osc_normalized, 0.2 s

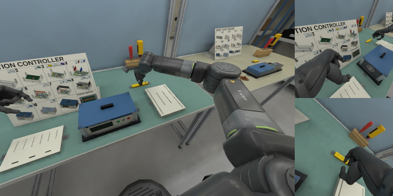R 642 -206 79, 2 -3 -100, 100 1 2, 6, tips 18 32 106, 18 62 108, 6 44 74, -10 41 65, -22 39 59. L 546 314 174, -22 -60 -77, -94 33 0, 30, tips 15 -15 124, 15 -78 126, 6 -44 74, -10 -40 66, -22 -38 59. Base. Camera 100 -31 502, 65 -29 -70, -38 -92 2

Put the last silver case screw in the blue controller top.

[0.195, -0.223, -0.115, 0.017, -0.016, 0.000, 0.89, 0.000, 0.000, 0.000, 0.000, 0.000, 0.000, 0.000, 0.000, 0.000, 0.000, 0.000, 0.000, 0.000, 0.000, 0.000, 0.000, 0.000, 0.000, 0.000, 0.000, 0.000, 0.37, 0.000, 0.000, 0.000, 0.000, 0.000, 0.000, 0.000, 0.000, 0.000, 0.000, 0.000, 0.000, 0.000, 0.000, 0.000, 0.000, 0.000, 0.000]
